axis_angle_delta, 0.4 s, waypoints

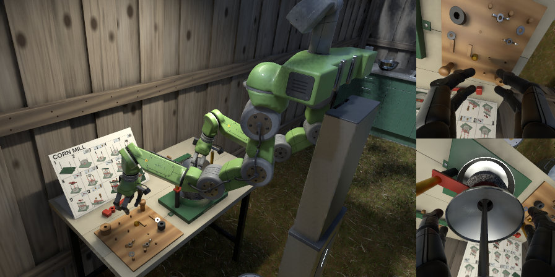R 456 47 195, 23 13 -96, -50 87 -1, 126, tips 18 -82 142, 18 82 142, -18 82 142, -18 -82 142. L 502 395 132, 13 3 -99, -26 97 -1, 36, tips 18 26 146, 18 -26 146, -18 -26 147, -18 26 146. Base. Camera -294 911 932, 56 -69 -46, -75 -65 7

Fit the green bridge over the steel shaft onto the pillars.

right position: 0.6 -0.6 9.5; rotation: 0.06 0.13 0.99 1.5; thumb: 0.0 -0.1 0.0; index: 0.0 0.1 0.0; middle: 0.0 -0.1 0.1; ring: 0.0 0.0 0.0
left position: 0.0 0.0 0.0; index: 0.0 0.1 0.0; middle: 0.0 0.0 0.0; ring: 0.0 0.0 0.0
base: 0.0 0.0 0.0
